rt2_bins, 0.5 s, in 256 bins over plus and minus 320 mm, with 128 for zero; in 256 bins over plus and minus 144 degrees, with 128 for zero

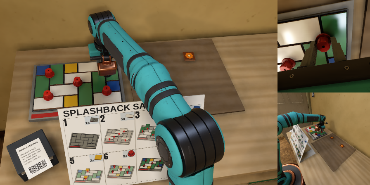R 834 82 50, 0 0 -100, -11 -99 0, 32. Base. Camera 111 231 884, 54 -24 -81, -32 -95 6

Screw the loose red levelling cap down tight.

0 128 128 128 128 128 123 218 128 128 128
